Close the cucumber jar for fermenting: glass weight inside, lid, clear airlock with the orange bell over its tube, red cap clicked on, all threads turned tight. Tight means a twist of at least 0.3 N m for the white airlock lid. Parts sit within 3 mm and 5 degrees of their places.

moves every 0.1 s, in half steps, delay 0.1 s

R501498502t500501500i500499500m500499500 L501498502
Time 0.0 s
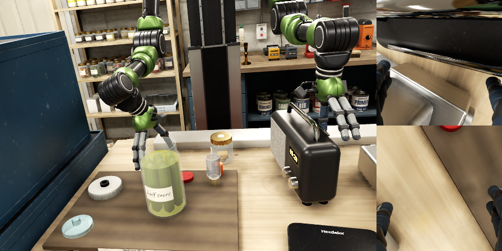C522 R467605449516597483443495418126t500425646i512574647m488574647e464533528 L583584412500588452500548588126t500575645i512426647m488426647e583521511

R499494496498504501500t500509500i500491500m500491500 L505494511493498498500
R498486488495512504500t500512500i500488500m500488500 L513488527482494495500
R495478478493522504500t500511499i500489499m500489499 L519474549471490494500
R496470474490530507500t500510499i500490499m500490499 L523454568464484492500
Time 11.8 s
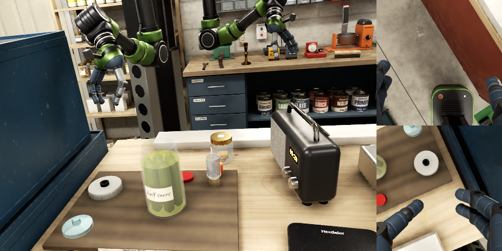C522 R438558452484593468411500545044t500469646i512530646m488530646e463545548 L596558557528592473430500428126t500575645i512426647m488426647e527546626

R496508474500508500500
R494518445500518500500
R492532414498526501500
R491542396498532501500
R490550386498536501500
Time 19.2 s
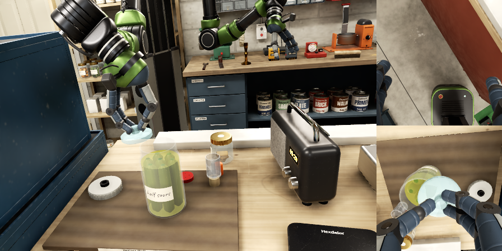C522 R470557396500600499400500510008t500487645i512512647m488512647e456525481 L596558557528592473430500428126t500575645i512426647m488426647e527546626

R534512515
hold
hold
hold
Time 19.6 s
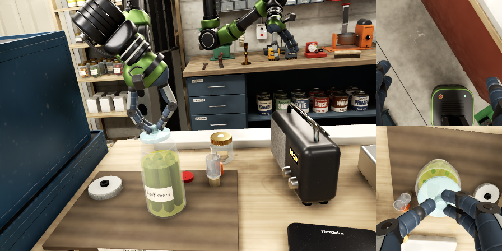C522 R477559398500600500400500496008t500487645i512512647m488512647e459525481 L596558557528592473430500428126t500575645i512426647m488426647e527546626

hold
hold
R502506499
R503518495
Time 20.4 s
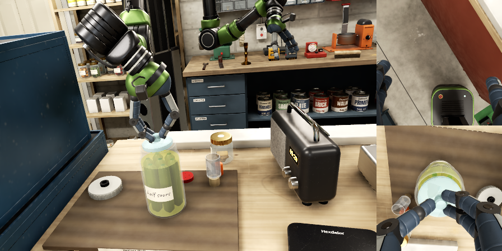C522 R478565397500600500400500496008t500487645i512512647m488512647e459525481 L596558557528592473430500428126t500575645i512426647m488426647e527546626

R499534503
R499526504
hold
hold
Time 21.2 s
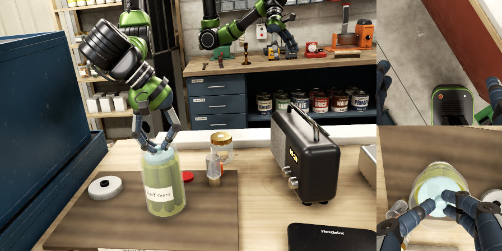C522 R478571397500600500400500496008t500487645i512512647m488512647e459526482 L596558557528592473430500428126t500575645i512426647m488426647e527546626

Rt500504499i500496499m500496499
Rt500501500i500500501m500500501
R499492503t500499500i500502500m500502500
R499488503t500498499i500502499m500502499
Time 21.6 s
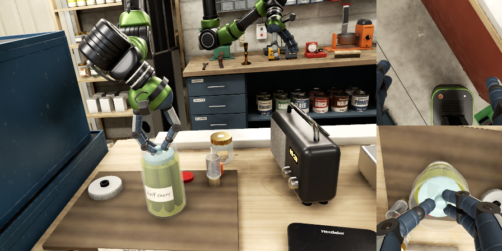C522 R478571397500600500400500496010t500486645i512513648m488513648e459526482 L596558557528592473430500428126t500575645i512426647m488426647e527546626

R501474502
R501462504t500499500i500502500m500502500
R501448504i500502500m500502500
R499442504
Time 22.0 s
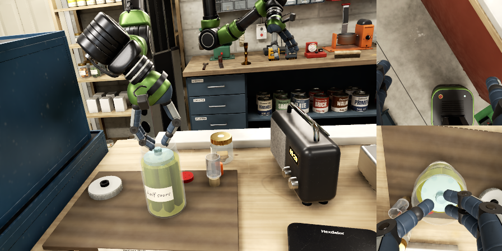C522 R478567397500600500400500496014t500484645i512515647m488515647e459526482 L596558557528592473430500428126t500575645i512426647m488426647e527546626

R499454504
R499472503
hold
hold
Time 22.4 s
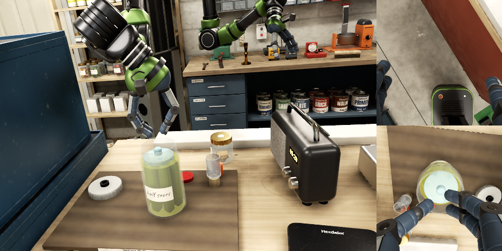C522 R478561397500600500400500496015t500484645i512516647m488516647e459525481 L596558557528592473430500428126t500575645i512426647m488426647e527546626

hold
Rt500499500
R495494506t500495500i500505500m500504500
R476484518498500501500t500487500i500513500m500513500
R450474534498504501500t500480500i500520500m500520500
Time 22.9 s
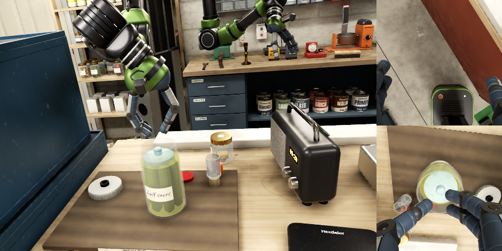C522 R477561397500600500400500496020t500481645i512518647m488518647e459525480 L596558557528592473430500428126t500575645i512426647m488426647e527546626

R420478552496510501500t500475500i500525500m500525500
R397492565494516502500t500474500i500527500m500527500
R385512573493524504500t500473500i500528500m500528500
R383530574489532505500t500478500i500523499m500523499
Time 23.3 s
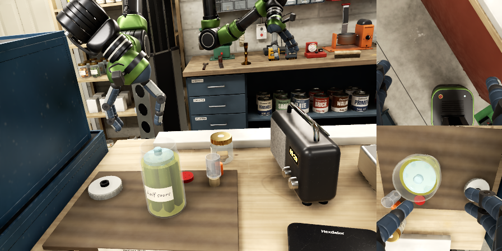C522 R467558403500600498400500500071t500455646i512543647m488543647e455529486 L596558557528592473430500429126t500575645i512426647m488426647e527546626

R394548570487540506500i500514499
R406560562487544506500
R420566554486546509500
R434570543486548509500
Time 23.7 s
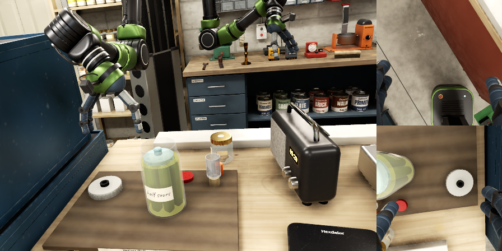C522 R448566414496600492403498522115t500433646i512566647m488565647e451537501 L596558557528592473430500428126t500575645i512426647m488426647e527546626

R449572537484548509500
R457572530484548509500
R468574525483548507500
R476572518483548507500
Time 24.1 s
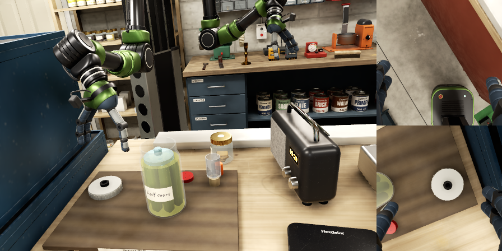C522 R440576419489599487410496544116t500433646i512566647m488566646e452542515 L596558557528592473430500428126t500575645i512426647m488426647e527546626

R484570515483548507500
R489566512483546507500
R492560509485542507500
R496550508487536506500
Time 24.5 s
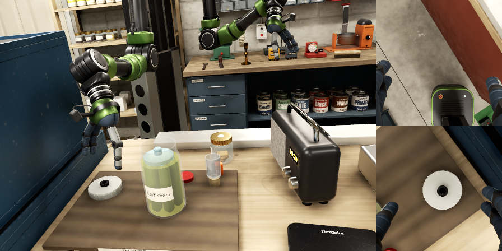C522 R437589421481596482427498569116t500433646i512566647m488566646e455544525 L596558557528592473430500428126t500575645i512426647m488426647e527546626

R499534504491526505500
hold
hold
hold
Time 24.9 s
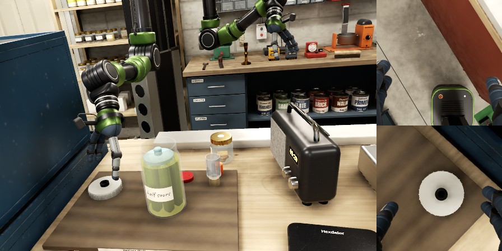C522 R436594421476595480437500578116t500433646i512566647m488566646e457545530 L596558557528592473430500428126t500575645i512426647m488426647e527546626

hold
hold
R493512498508500491500t500505500i500495500m500495500
R486526496515500481500
R483538493521500473500t500504500i500495500m500495500
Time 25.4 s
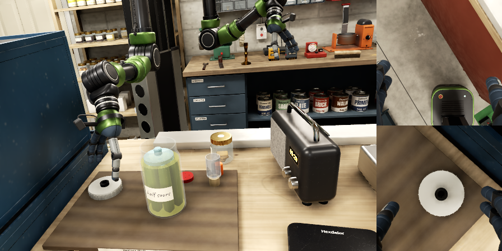C522 R436595421477596482438500578110t500436646i512563647m488563646e457545530 L596558557528592473430500428126t500575645i512426647m488426647e527546626

R483544493524500470500t500504500i500495500m500496500
R486546494524500470500i500497501m500497501
R491544497523500472500i500498500m500498500
R494538500514500479500t500503500i500497500m500497500
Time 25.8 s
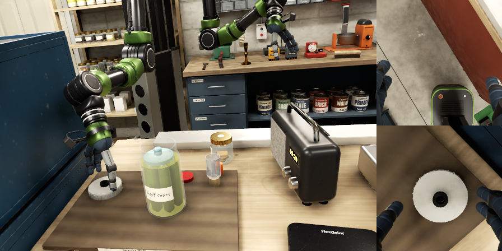C522 R434603420493600495438500578101t500440646i512558647m488559647e453544521 L596558557528592473430500429126t500575645i512426647m488426647e527546626

R496530501t500500499i500501500m500501500
R499520504503500495500t500501500i500501500m500501500
Rt500499500m500501500
Rm500499500
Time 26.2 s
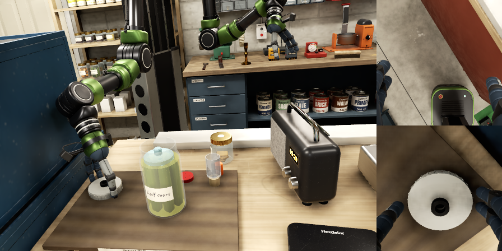C522 R434608420500600500438500578100t500442645i512558647m488558647e450542515 L596558557528592473430500429126t500575645i512426647m488426647e527546626

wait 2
Rt500505500i500496500m500495500
R501500502
Rt500505500i500496500m500495500
R501500502t500505500i500496500m500495500
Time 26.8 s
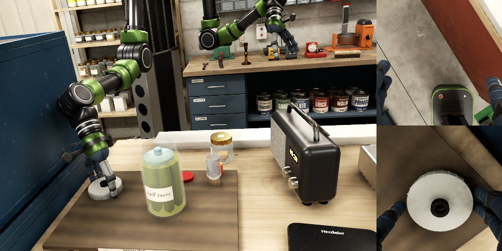C522 R434608420500600500438500578092t500445645i512555647m488554647e450542515 L596558557528592473430500428126t500575645i512426647m488426647e527546626

Rt500505500i500496500m500495500
Rt500505500i500496500m500495500
Rt500500501i500496500m500501500
R499494503i500495500
R499476503t500507500i500496500m500495500
R501452502500498500500t500522498i500487500m500484500
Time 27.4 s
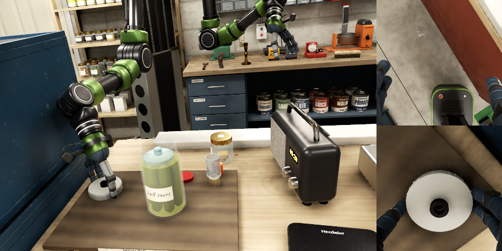C522 R434608420500600500438500578086t500448646i512549647m488551647e450542515 L596558557528592473430500428126t500575645i512426647m488426647e527546626

R504418501500494500500t500534494i500477498m500475498
R508392500500490500500t500536493i500473497m500472497
R515370495500482500500t500536493i500471497m500469497
R526362490500476500500t500535493
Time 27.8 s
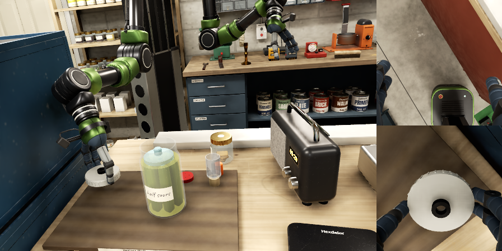C522 R434598419500600500436500577081t500452645i512550647m488550646e450542515 L596558557528592473430500428126t500575645i512426647m488426647e527546626

R538362482500466500500
R551370476502458499500
R561386468502454499500
R571404466502450499500
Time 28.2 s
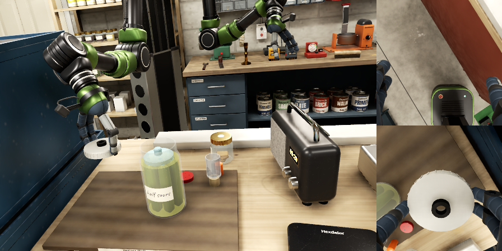C522 R441575416500600500422500563081t500452645i512550647m488550646e450540510 L596558557528592473430500428126t500575645i512426647m488426647e527546626

R574426462500450500500
R576442462500448500500
R577460464499448498500
R575472464499448498500
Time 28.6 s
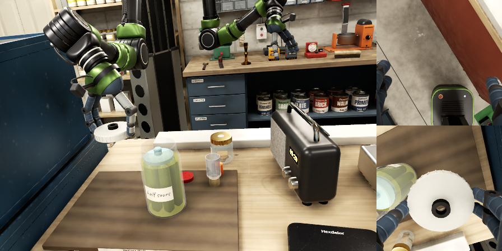C522 R452563410499600500408499539081t500452645i512550647m488550646e451536499 L596558557528592473430500428126t500575645i512426647m488426647e527546626

R573482465499448498500
R569490466500448500500
R567496467500448500500
R564502470500448500500
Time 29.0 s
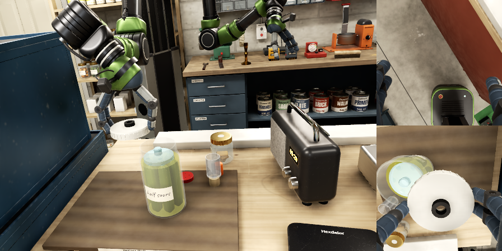C522 R464561404500600500401500512081t500452645i512550647m488550646e453531490 L596558557528592473430500428126t500575645i512426647m488426647e527546626

R560506471500450500500
R557508474499450498500
R548508479499456498500
R541508483499462498500
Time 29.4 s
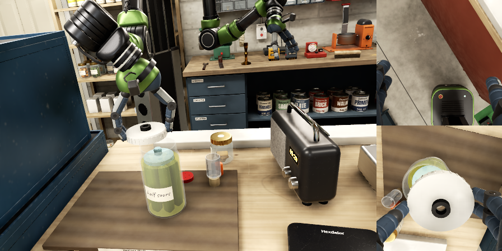C522 R474562399500600500401500484081t500452645i512550647m488550646e457526482 L596558557528592473430500428126t500575645i512426647m488426647e527546626

R524504490500476500500
R513502496
hold
hold
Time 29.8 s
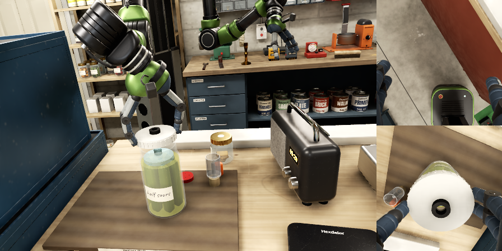C522 R478563397500600500404500471081t500452645i512550647m488550646e459522477 L596558557528592473430500428126t500575645i512426647m488426647e527546626

hold
R499508504
R501518502
R501526504
R501528502
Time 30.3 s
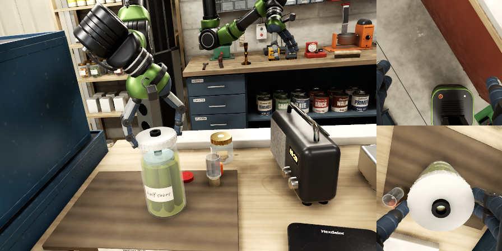C522 R478565397500600500404500471081t500452645i512550647m488550646e459522477 L596558557528592473430500428126t500575645i512426647m488426647e527546626

R499526504
R499524503498506501500
R499516503498544501500
R499516503500586500500
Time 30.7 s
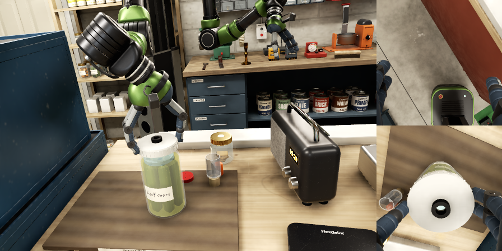C522 R478569397500600500404500472081t500452645i512550647m488550646e460522478 L596558557528592473430500428126t500575645i512426647m488426647e527546626

R498516501499620498500
R498516501501636497500
R497516503499642498500
R497516503499646498500
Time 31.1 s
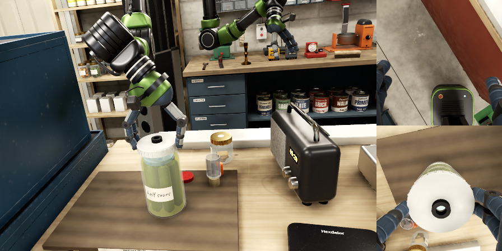C522 R478569396499600500405499532081t500452645i512550647m488550646e460528485 L596558557528592473430500428126t500575645i512426647m488426647e527546626

R497516503499646498500
R499516503499638498500
R499516503497602499500
R499516503497560499500
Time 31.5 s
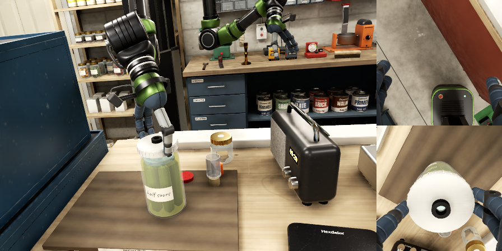C522 R477569396500600501454499589081t500452645i512550647m488550646e462534494 L596558557528592473430500428126t500575645i512426647m488426647e527546626

hold
hold
hold
hold
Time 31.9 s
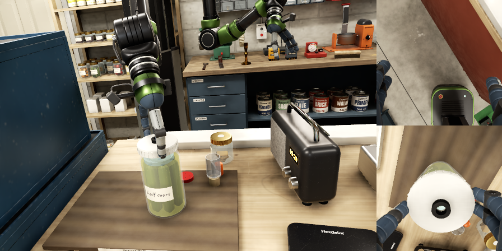C522 R477569396500600500470500595081t500452645i512550646m488551646e463535496 L596558557528592473430500429126t500575645i512426647m488426647e527546626

R501506504t500527497i500478499m500477499
R501496504t500509499i500493500m500492500
R501494504t500499500i500501500m500501500
R501494504499492498500t500498500i500502500m500502500
R502494506497454499500t500497500i500503500m500503500
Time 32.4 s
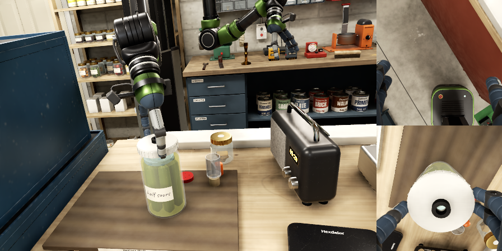C522 R477569396500600501470499595084t500451644i512551646m488552646e463535496 L596558557528592473430500429126t500575645i512426647m488426647e527546626

R500494506498410501500t500496500i500503500m500503500
R500496506498374501500t500491500i500506500m500505500
R501496502499356498500t500493501i500503500m500502500
R500496500499350498500t500497501i500501500
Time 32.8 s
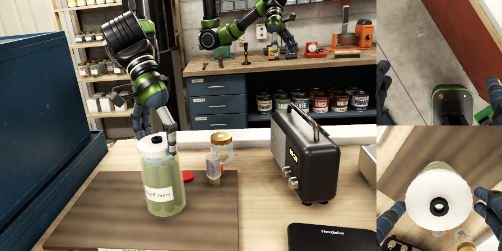C522 R478569397499600501431499572096t500444645i512557647m488557646e462534494 L596558557528592473430500428126t500575645i512426647m488426647e527546626

R500496500499348496500i500499500
R500496500499346496500
R501494502499354496500
R503494503499392496500
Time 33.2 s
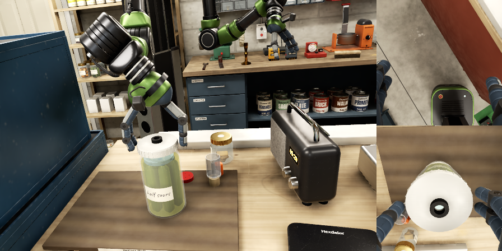C522 R477569397499600500400499497097t500442646i512556646m488556646e459527483 L596558557528592473430500428126t500575645i512426647m488426647e527546626

hold
hold
R499496504500492500500
hold
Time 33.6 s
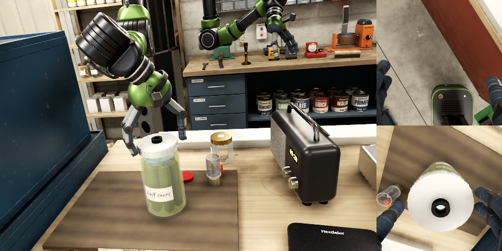C522 R478568397500600500408500462097t500442646i512556646m488556646e460521477 L596558557528592473430500428126t500575645i512426647m488426647e527546626

hold
Rt500504500i500495500m500495500
Rt500505500m500494500
Rt500505500i500495500m500494500
Rt500505500i500495500m500494500
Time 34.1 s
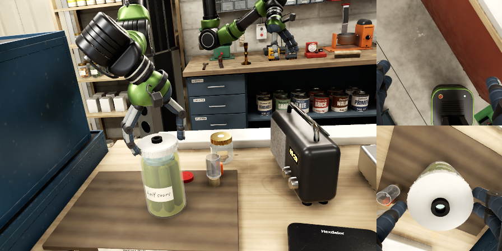C522 R478568397500600500408500461091t500445646i512553646m488553646e460521476 L596558557528592473430500428126t500575645i512426647m488426647e527546626

Rt500505500i500495500m500499500
Rt500501500i500499500m500499500
Rt500513500i500490501m500488501
Rt500528497i500479499m500477499
R501500502t500538493i500470497m500469497
R499508503
R499514503500506500500t500537492i500469496m500467496
R499516503500546500500
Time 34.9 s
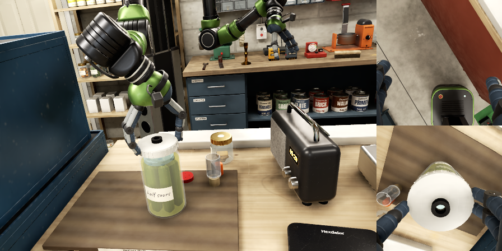C522 R478568397500600500408500462081t500451645i512549647m488550646e460521476 L596558557528592473430500428126t500575645i512426647m488426647e527546626

R499518503500590500500
R499518503502628499500
R499518503501646497500
R499518503501652497500
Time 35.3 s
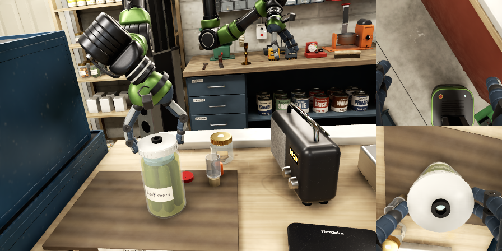C522 R478569397499600499401499487081t500452644i512549646m488550646e459526482 L596558557528592473430500428126t500575645i512426647m488426647e527546626

R499518503499654496500
R499518503499654498500
R499518503497646497500
R499518503497608497500
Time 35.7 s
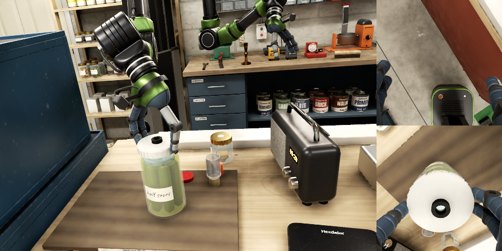C522 R478569396499600501423499563081t500452644i512549646m488550646e461533492 L596558557528592473430500428126t500575645i512426647m488426647e527546626

hold
R501518502497528499500
hold
hold
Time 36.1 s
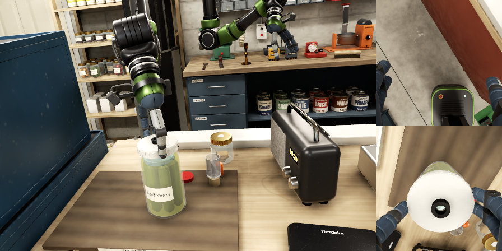C522 R477569396500600500469500595081t500452644i512549646m488550646e463535496 L596558557528592472430500429126t500575645i512426647m488426647e527546626

hold
R501506504t500528496i500477498m500476498
R501498504t500510500i500492500m500492500
R501496504t500499500i500501500m500501500
